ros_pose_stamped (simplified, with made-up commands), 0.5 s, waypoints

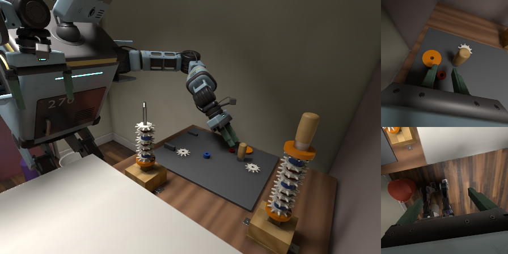R 291 -164 1007, 0 0 -100, 0 -100 0, 110. L 666 303 819, 71 3 -71, 5 -100 0, 36. Base. Camera 903 -399 1208, -48 76 -43, 83 56 7
right_pose: {position: {x: 0.2914, y: -0.1636, z: 1.0069}, orientation: {x: 1.000, y: 0.000, z: 0.000, w: 0.000}}
right_gripper: {position: 0.1100}
left_pose: {position: {x: 0.6656, y: 0.3031, z: 0.8186}, orientation: {x: -0.924, y: -0.025, z: -0.382, w: 0.008}}
left_gripper: {position: 0.0357}
base: {forward: 0.0000, left: 0.0000, turn_left: 0.000}

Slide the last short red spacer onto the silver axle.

right_pose: {position: {x: 0.2911, y: -0.1636, z: 1.0069}, orientation: {x: 1.000, y: 0.000, z: 0.000, w: 0.000}}
left_pose: {position: {x: 0.6659, y: 0.3061, z: 0.7886}, orientation: {x: -0.924, y: -0.033, z: -0.382, w: 0.012}}
